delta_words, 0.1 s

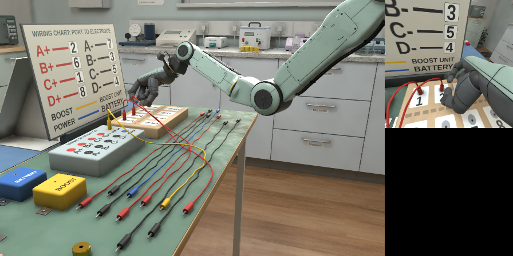R -193 295 1174, -37 87 -34, -69 -1 73, 6, tips 23 38 127, 28 73 130, 8 54 77, -14 51 68. Base. Camera 1084, 0 30 95, 100 -1 0

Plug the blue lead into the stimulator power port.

R right 29 up 30 away 21 tipaway 5 ccw 3 tipright 1 open 13t499491501i497510500m500500507r500499506 B500500500
